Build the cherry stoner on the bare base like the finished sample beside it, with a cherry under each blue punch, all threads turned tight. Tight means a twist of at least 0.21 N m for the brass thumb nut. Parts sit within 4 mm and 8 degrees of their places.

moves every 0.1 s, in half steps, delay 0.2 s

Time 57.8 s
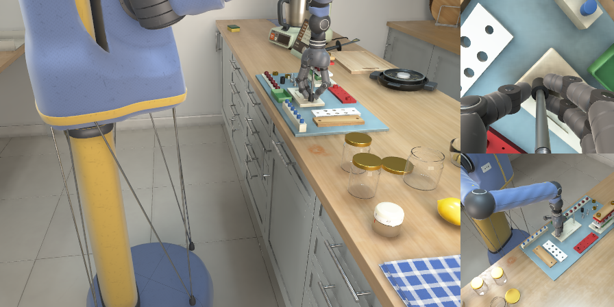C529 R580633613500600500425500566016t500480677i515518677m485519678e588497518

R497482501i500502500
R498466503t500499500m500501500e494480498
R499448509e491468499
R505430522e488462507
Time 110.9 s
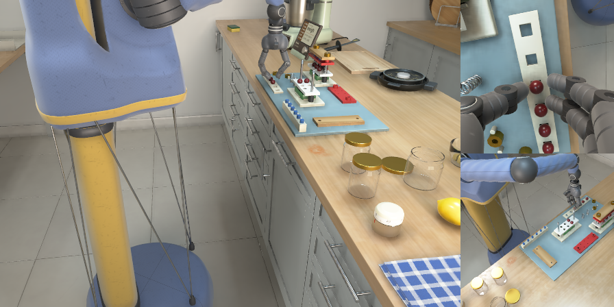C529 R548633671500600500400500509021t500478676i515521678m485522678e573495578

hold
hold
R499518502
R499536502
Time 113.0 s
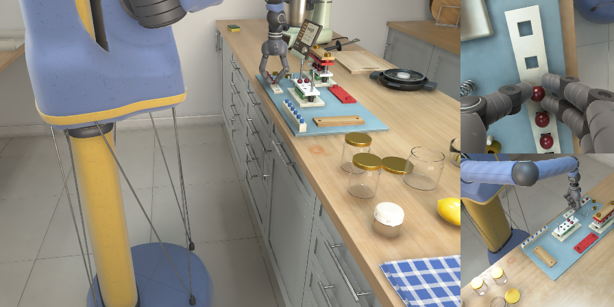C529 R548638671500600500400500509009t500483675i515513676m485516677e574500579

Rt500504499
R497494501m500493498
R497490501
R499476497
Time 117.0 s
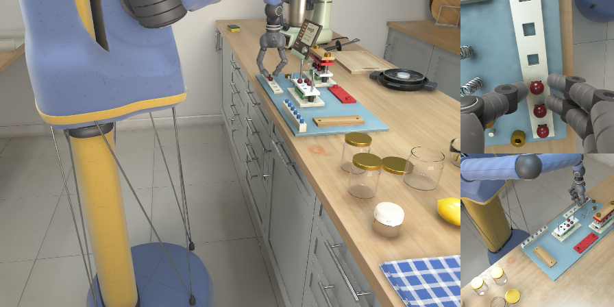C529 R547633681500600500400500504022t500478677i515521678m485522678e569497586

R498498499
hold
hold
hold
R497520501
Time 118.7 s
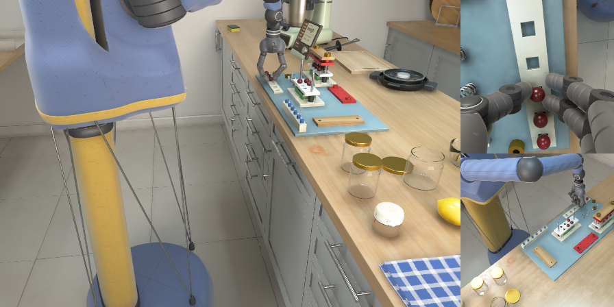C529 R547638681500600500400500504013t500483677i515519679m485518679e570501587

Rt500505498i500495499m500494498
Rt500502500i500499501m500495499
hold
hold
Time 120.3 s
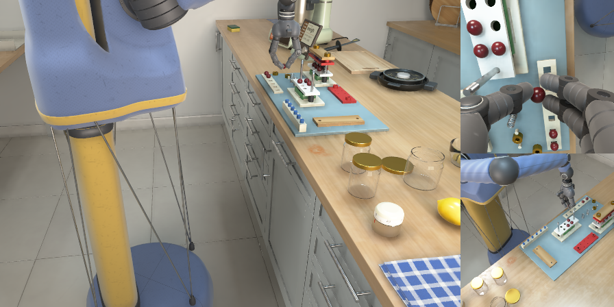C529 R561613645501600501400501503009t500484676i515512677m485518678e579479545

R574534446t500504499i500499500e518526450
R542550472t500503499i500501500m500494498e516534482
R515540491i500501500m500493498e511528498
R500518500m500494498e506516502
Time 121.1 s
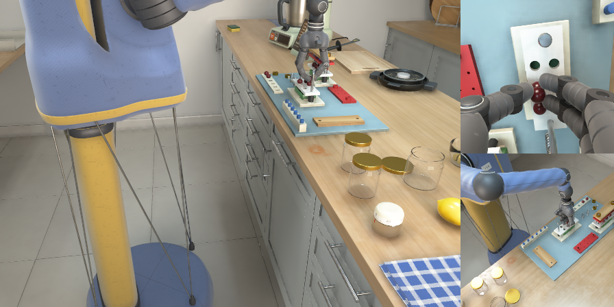C529 R580621630500600500400500503008t500484677i515511677m485518679e583485533

hold
R497498501
R497504501
R496522502
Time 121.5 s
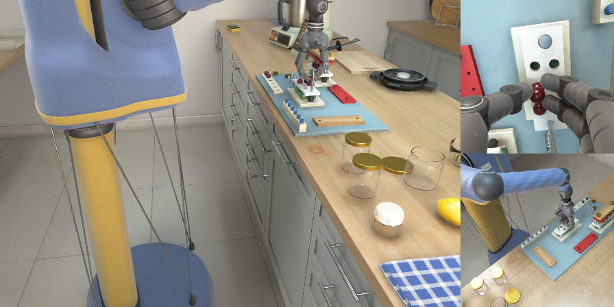C529 R581621630500600500400500503010t500483677i515513677m485517678e583485533

R496532502t500504499i500499500
R497522501t500503499
Rm500497499
Rt500502499
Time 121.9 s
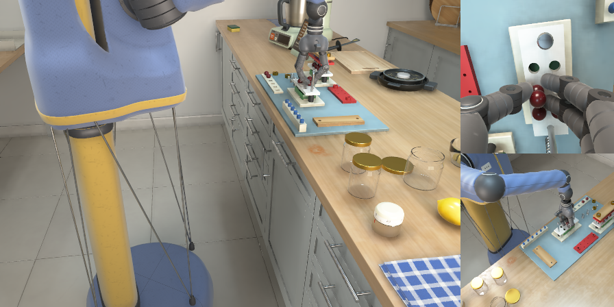C529 R581626630500600500400500503007t500485676i515513677m485516677e584488534

Rt500503499m500497499
Rt500502499m500498499
R497498501t500501500m500499500
Rt500499500i500501500m500501500
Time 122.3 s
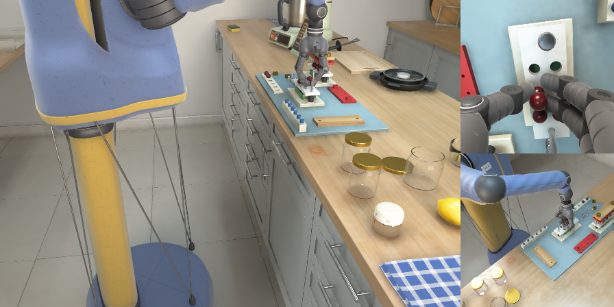C529 R580626630500600500400500503007t500485676i515512677m485516677e584488534

Rt500497500i500503500m500502500
Rt500496500i500504500m500504500
Rt500496500i500504500
Ri500503500m500503500
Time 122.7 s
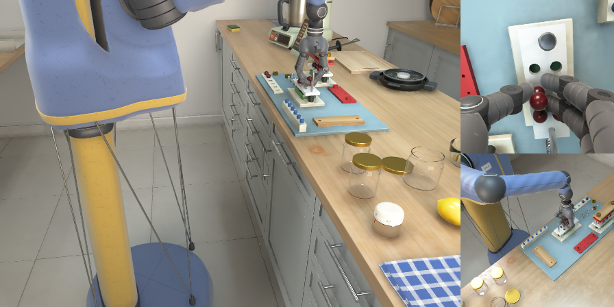C529 R581626630500600500400500503010t500483676i515514677m485517677e584488534

R496496502t500497500i500503500m500501500
Ri500503501
R496496502t500498501i500503501
R496496502m500500501
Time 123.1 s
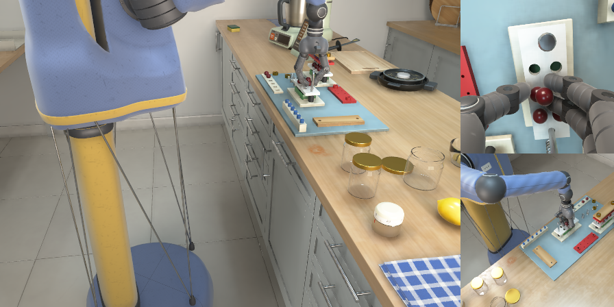C529 R580626630500600500400500503017t500479676i515518677m485520677e584488534

R496496502
hold
hold
hold
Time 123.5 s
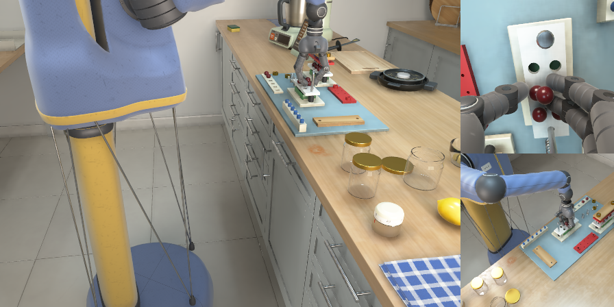C529 R580626630500600500400500503020t500478677i515520678m485521678e584488535

R497484501t500499500i500502501m500501500
R492470502
R472464510500498500500e492480505
R445468522e490478520
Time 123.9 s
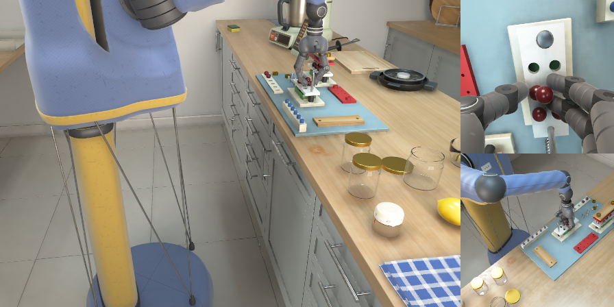C529 R580624630500600500400500503021t500477677i515521678m485521678e584486534

R416474541e489486543
R396484554e488496562
R392494566e485500578
R400500580500498500500e481506591
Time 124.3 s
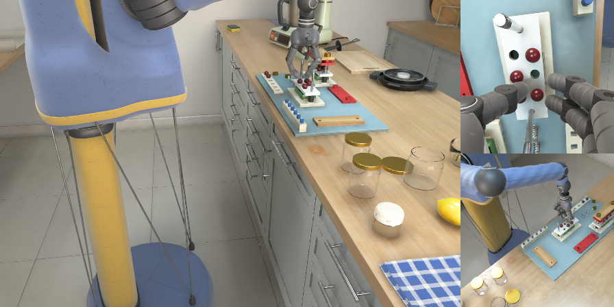C529 R566618636500600500400500503022t500477677i515521678m485521678e581482543

R416506596e478514600
R436510609e472524608
R461514618e469528606
R480520621502498501500e466532602
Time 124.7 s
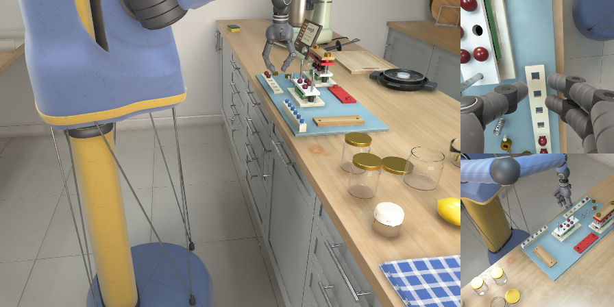C529 R547618655501600500400501502022t500477677i515521679m485521678e575484566

R495528621e464538598
R506534611
R507542584
R508544553
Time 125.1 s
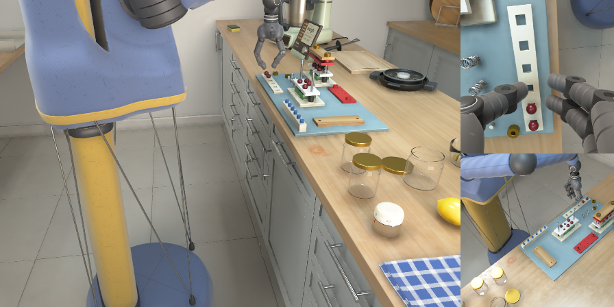C529 R544624681500600499400500501022t500477677i515521679m485521678e566492589

R504532524
R502514504
R499504497
hold
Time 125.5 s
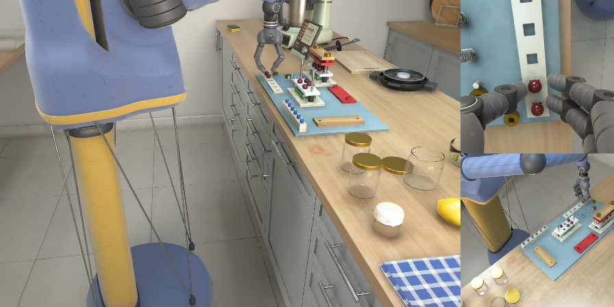C529 R545632692500600499400500501022t500477677i515521679m485521678e564498595

hold
hold
hold
hold
R499500497
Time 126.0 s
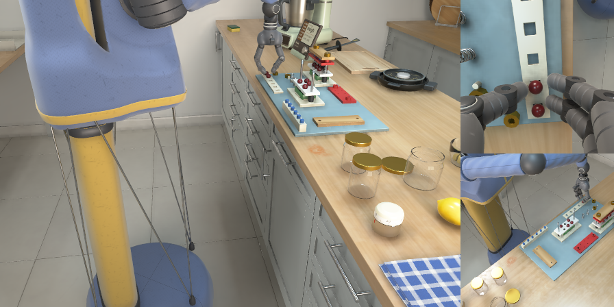C529 R545633692500600500400500501022t500477677i515521679m485521678e564498595

hold
hold
hold
R500518500
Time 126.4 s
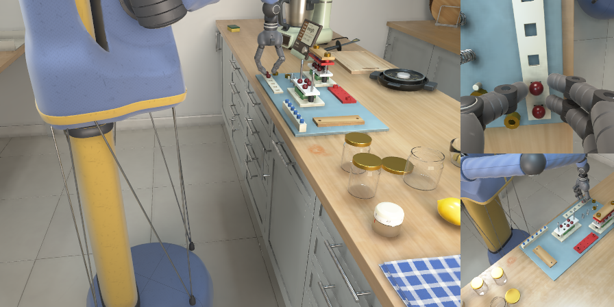C529 R545633691500600500400500501022t500477677i515521679m485521678e564498595

R500536500
R498528499
hold
hold
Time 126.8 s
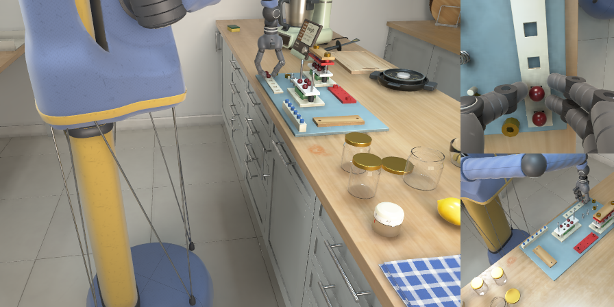C529 R545638691500600500400500501022t500477677i515521679m485521678e565501596

hold
hold
Rt500505500i500494500m500495500
hold
Rt500505500i500494500m500494500
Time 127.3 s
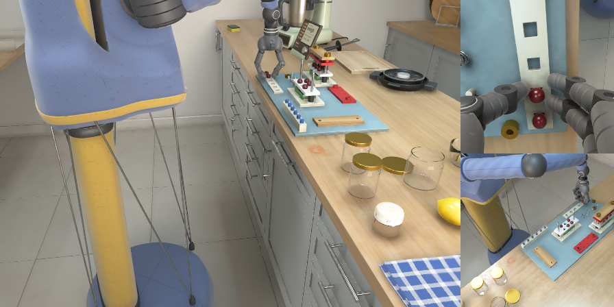C529 R545638691500600500400500501022t500477677i515521679m485521678e565502596

Rt500505500i500499499m500498500
Rt500503499i500496498m500498499
Rt500505497i500493497m500496498
Rt500507497i500491497m500493497
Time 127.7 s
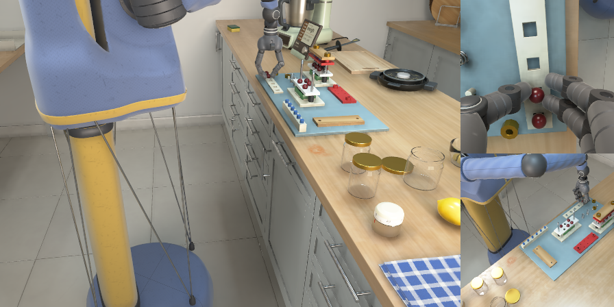C529 R545638691500600500400500501014t500482677i515519679m485518679e565502596

Rt500506497
hold
Ri500496499m500492497
hold
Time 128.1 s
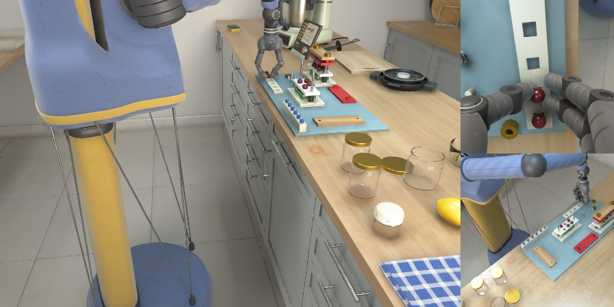C529 R545638691500600500400500501009t500484676i515512677m485518678e565502596

hold
hold
R497492501
R498482499
R499462490e500474488
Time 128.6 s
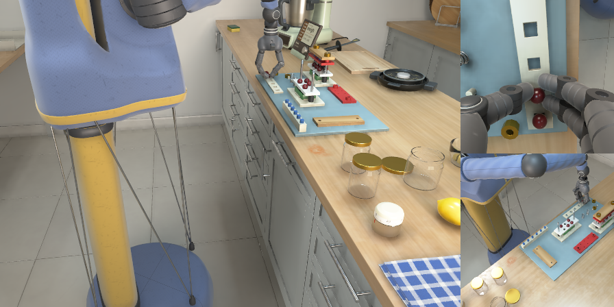C529 R545638691500600500400500501007t500484675i515510676m485517678e565502595

R501442472e506458473
R509428439e522450440
R515428404e535446410
R525438382e541450390
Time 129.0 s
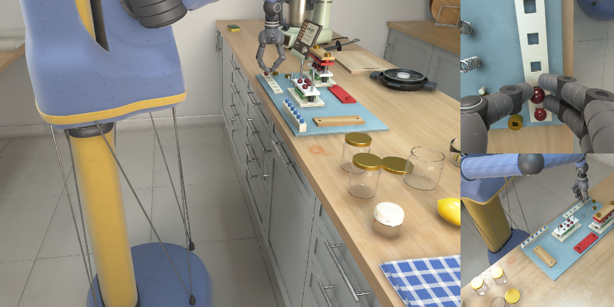C529 R546627684501600500400501501007t500484675i515510676m485517678e567493588

R529450376499502502500e539460382
R542460374e537470378
R552470376e532476378
R564480384e527484382
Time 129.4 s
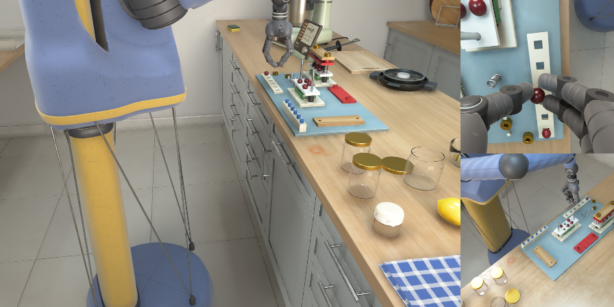C529 R554616657500600501400500502007t500484675i515510676m485517678e576482561

R575488389497502501500e523492384
R587498397e521502392
R589512405e518510404
R568528430e516522436
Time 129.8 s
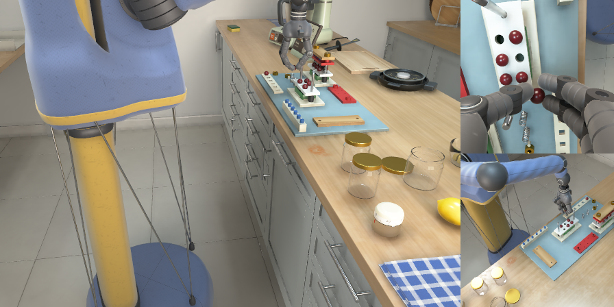C529 R570613633500600501400500502007t500484675i515510676m485517678e581479535

R543538456e513528465
R519530482
R505516496
Rt500503499
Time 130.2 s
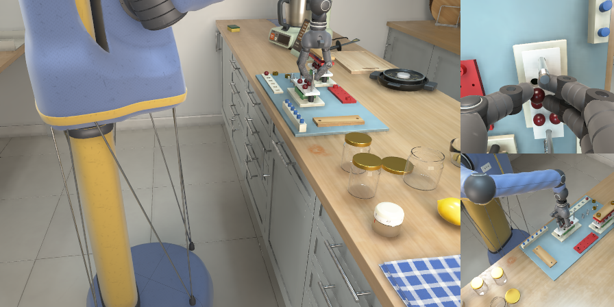C529 R582620621499600500400499502007t500484675i515510676m485517678e584484525

Rt500501500i500503501m500494498
Rm500495498
Rt500501500
Rt500502499i500501500
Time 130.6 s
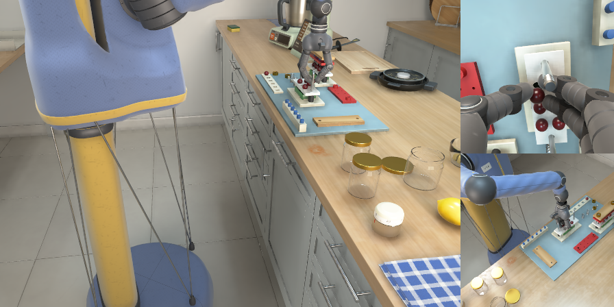C529 R582621621500600500400500503009t500483676i515511676m485517678e584484525

Rt500504499i500499500
R494498501
R493498503
Ri500498500m500495499
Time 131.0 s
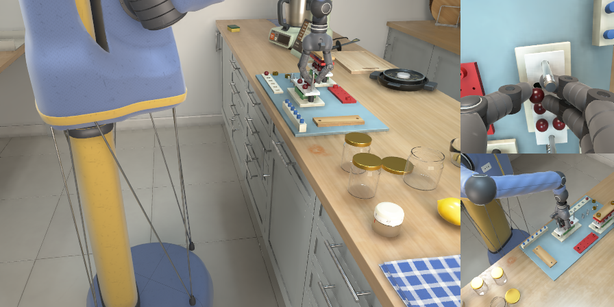C529 R582621621500600500400500503009t500483677i515511677m485517678e584484525

Rt500502499i500501500m500496499
hold
hold
R498502499
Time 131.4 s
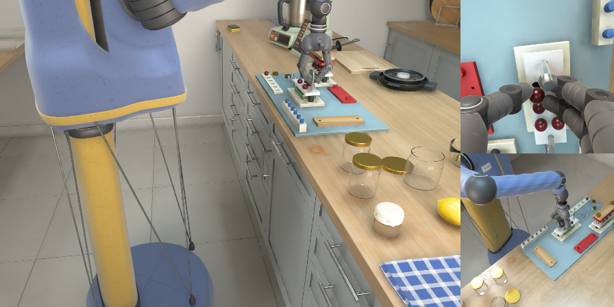C529 R581621622500600500400500503009t500482677i515511677m485517678e584484525

R498508499
R498518499500502500500
R497524501
R497516501
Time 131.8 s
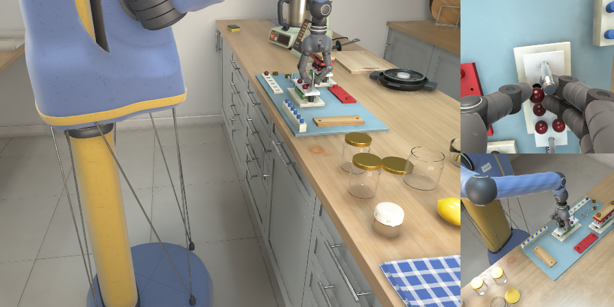C529 R582624621500600500400500503010t500482677i515512677m485517678e585486525

Rt500504499
hold
hold
Ri500499500m500496499
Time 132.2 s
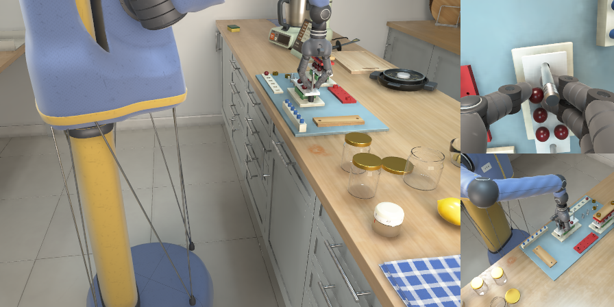C529 R582626621500600500400500503010t500482677i515512677m485516678e585488526

hold
Rt500502499m500498499
R497496501t500499500i500501500m500500499
Rt500498500i500502500m500502500
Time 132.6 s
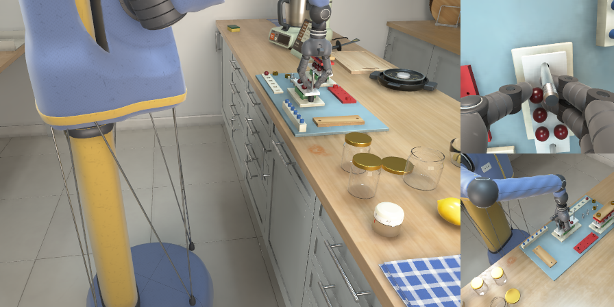C529 R582626621500600500400500503010t500482677i515512677m485517678e585488526

Rt500496500i500504500m500503500
Rt500496500i500504500m500504500
Rm500503500
Ri500502500
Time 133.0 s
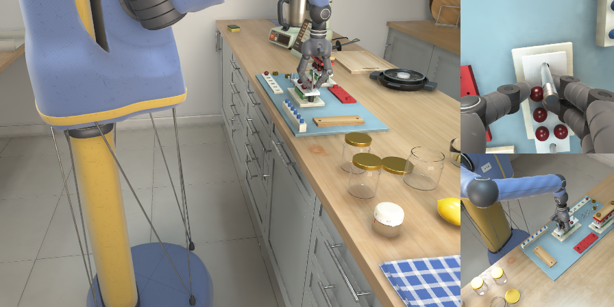C529 R582626621500600500400500503016t500479677i515515677m485519678e585488526

hold
Ri500502500
R496496502i500503501
R496488502i500504501
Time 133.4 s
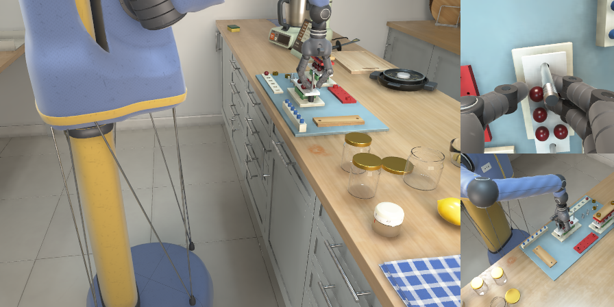C529 R582626621500600500400500503019t500477677i515517677m485521678e585488526

R497476501
R491454506500498500500e491474499
R482434517500496500500e484458506
R460428543500490500500i500501500
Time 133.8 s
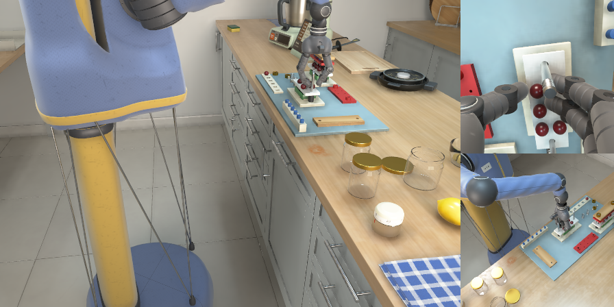C529 R582623621500600500400500503021t500477677i515520678m485521678e585486525

R435434574498482499500
R419454598498476499500e475472596
R415474612500474500500e474482609
R419492617500472500500e474498617
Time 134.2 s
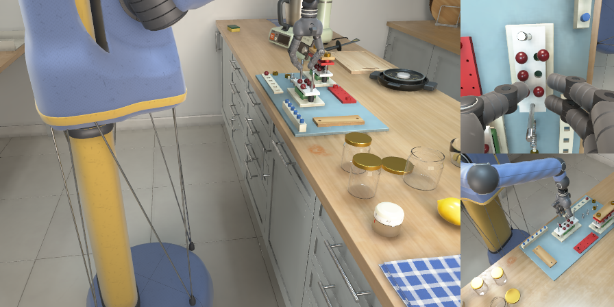C529 R569607636501600500400501490022t500477677i515521678m485521678e579475538

R428504618500472500500e470506619
R434514622500472500500e465516623
R444520626502474501500e462526623
R454530628502474501500e458534623
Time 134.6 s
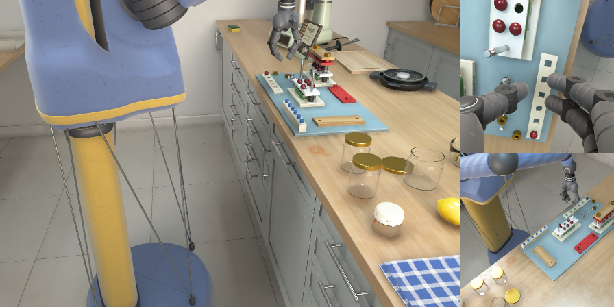C529 R553608662500600499405500470022t500477677i515521678m485521678e571475566

R464540627501474498500e453540620
R471552624501476498500e449552617
R474562619503476499500e449560610
R484570594503482499500e459562588
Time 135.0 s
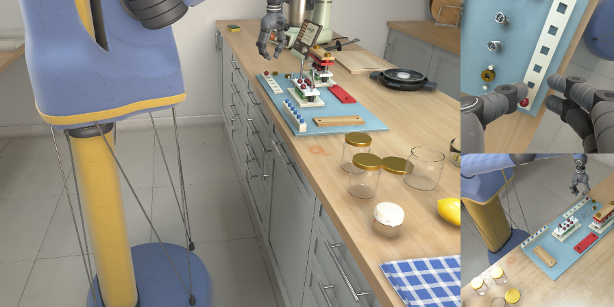C529 R545617690500600499412499452022t500477677i515521678m485521678e560483593

R492570559503488499500
R497552527
R499528504
R502508497
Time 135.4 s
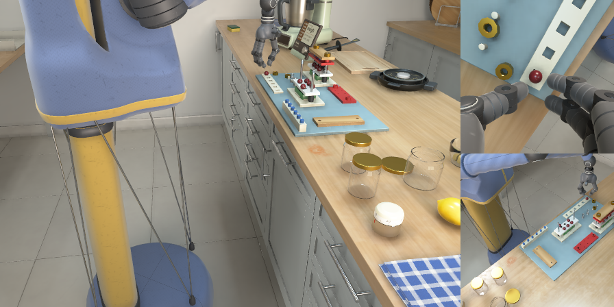C529 R542632706499600499418499443022t500477677i515521678m485521678e553494608

R501502496
R499500497501500498500
hold
hold
